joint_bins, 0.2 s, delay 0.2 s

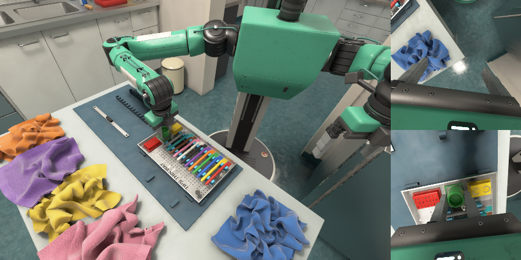R joints 58 73 -58 126 89 -103 -9, 413 -367 52, -14 -3 -99, -85 51 10, 33. L joints 109 35 -87 102 -72 100 -96, 540 127 251, 0 1 -100, -25 97 1, 110. Torso joints 560. Base. Camera 883 -165 598, -67 -12 -73, -22 97 5

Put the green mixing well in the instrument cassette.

126 127 127 127 126 130 130 54 128 128 128 128 128 128 128 255 128 128 128 128
